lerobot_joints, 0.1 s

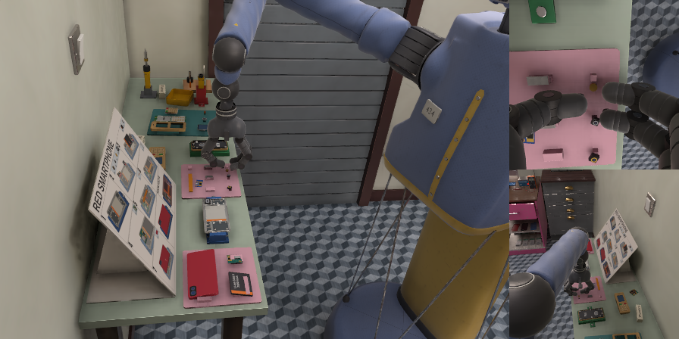R joints 117 58 -126 124 -72 7 -8, 594 -359 28, -5 2 -100, -94 33 5, 13, tips 0 -18 159, 15 17 160, -15 17 160. Torso joints 585. Camera 998 709 800, -35 -75 -56, -92 38 7
{"j1.pos": 117.0, "j2.pos": 57.6, "j3.pos": -125.9, "j4.pos": 124.5, "j5.pos": -72.3, "j6.pos": 7.1, "j7.pos": -7.9, "grip.pos": 8, "thumb_x.pos": 0.0, "thumb_y.pos": -18.3, "thumb_z.pos": 158.8, "index_x.pos": 15.2, "index_y.pos": 16.8, "index_z.pos": 159.8, "middle_x.pos": -15.2, "middle_y.pos": 17.0, "middle_z.pos": 159.8, "t1.pos": 585.0}

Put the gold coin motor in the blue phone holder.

{"j1.pos": 116.4, "j2.pos": 58.4, "j3.pos": -125.4, "j4.pos": 125.9, "j5.pos": -71.8, "j6.pos": 3.8, "j7.pos": -0.5, "grip.pos": 8, "thumb_x.pos": 0.0, "thumb_y.pos": -18.7, "thumb_z.pos": 158.8, "index_x.pos": 15.2, "index_y.pos": 16.6, "index_z.pos": 159.8, "middle_x.pos": -15.2, "middle_y.pos": 16.3, "middle_z.pos": 159.9, "t1.pos": 585.1}
